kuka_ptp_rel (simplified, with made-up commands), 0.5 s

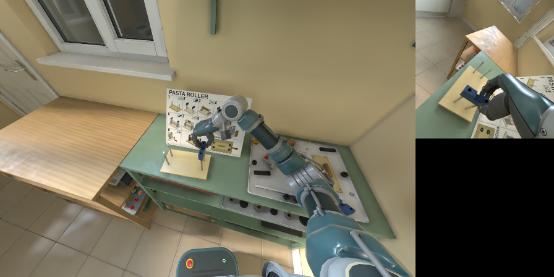R joints 48 30 -41 104 73 -84 -24, 504 -11 157, 0 1 -100, 23 97 1, 13, tips 15 33 124, 23 62 125, 6 61 124, -10 43 56, -22 42 51. Torso joints 721. Base. Head -3 48. Camera 132 -8 620, 66 -4 -75, -6 -100 0

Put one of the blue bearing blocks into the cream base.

PTP_REL {A1 -0.82, A2 0.00, A3 -0.33, A4 -0.40, A5 -0.56, A6 0.86, A7 -0.72}
GRIP(0.0)
